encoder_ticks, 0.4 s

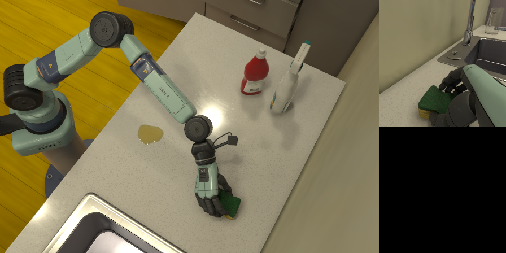R joints 3 60 -60 74 -8 30 114, 537 -545 31, 39 -51 -77, -58 -78 23, 44, tips 16 17 125, 21 76 125, 4 77 125, -13 73 122, -28 74 109. Camera 357 -775 1100, 13 42 -90, 96 -29 0
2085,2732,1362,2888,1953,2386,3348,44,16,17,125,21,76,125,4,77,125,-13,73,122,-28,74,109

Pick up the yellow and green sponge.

2081,2709,1360,2889,1949,2398,3333,31,15,21,124,22,76,125,4,76,125,-12,72,122,-28,74,109
